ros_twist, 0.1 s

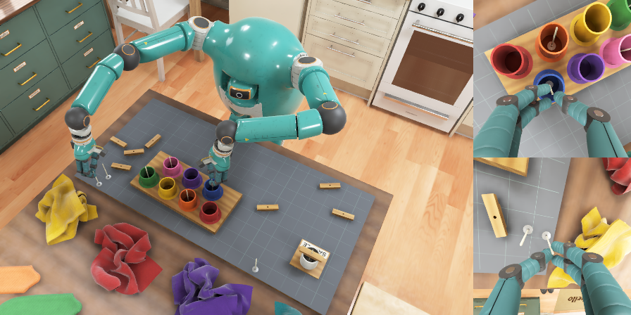R 707 -268 88, 17 3 -99, 95 26 17, 0, tips 0 -7 146, 12 7 147, -12 6 146. L 523 122 115, 14 -17 -98, -50 -86 8, 3, tips 0 11 145, 12 -11 146, -12 -8 146. Base. Camera 1129 570 1207, -52 -31 -79, -51 86 1

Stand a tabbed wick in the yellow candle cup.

right_twist: {linear: {x: -0.048, y: 0.104, z: 0.097}, angular: {x: 0.00, y: 0.00, z: 0.00}}
right_gripper: {position: 0.000}
right_thumb: {thumb_x: 0.000, thumb_y: 0.000, thumb_z: 0.000}
right_index: {index_x: 0.000, index_y: 0.000, index_z: 0.000}
right_middle: {middle_x: 0.000, middle_y: -0.015, middle_z: -0.001}
left_twist: {linear: {x: 0.078, y: 0.135, z: 0.098}, angular: {x: 0.21, y: 0.07, z: -0.13}}
left_gripper: {position: 0.013}
left_thumb: {thumb_x: 0.000, thumb_y: 0.000, thumb_z: 0.000}
left_index: {index_x: 0.000, index_y: 0.000, index_z: 0.000}
left_middle: {middle_x: 0.000, middle_y: 0.000, middle_z: 0.000}
cmd_vel: {linear: {x: 0.000, y: 0.000}, angular: {z: 0.00}}
